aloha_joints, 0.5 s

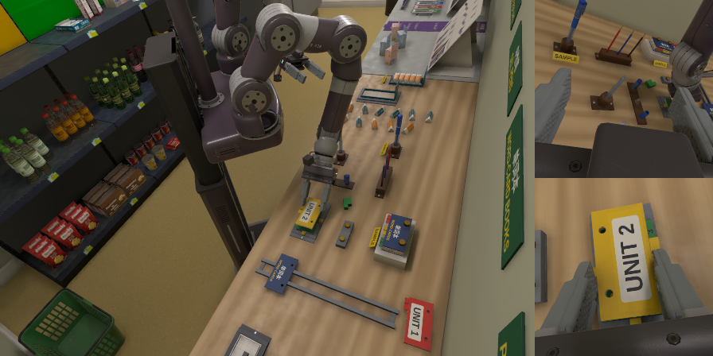R joints 3 35 63 98 -69 37 22, 157 -319 55, -46 -54 -71, -76 65 0, 53. L joints 26 13 54 127 -86 -73 6, 299 67 258, 41 -87 -29, -81 -49 33, 94. Torso joints 837. Base. Camera 11 -915 813, 4 71 -71, 96 -22 -17
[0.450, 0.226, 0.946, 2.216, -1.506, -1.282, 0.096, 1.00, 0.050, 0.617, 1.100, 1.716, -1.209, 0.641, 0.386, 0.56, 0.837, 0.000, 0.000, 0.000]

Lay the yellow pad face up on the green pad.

[0.450, 0.226, 0.946, 2.216, -1.506, -1.282, 0.096, 1.00, 0.039, 0.644, 1.110, 1.688, -1.215, 0.638, 0.397, 0.48, 0.837, 0.000, 0.000, 0.000]
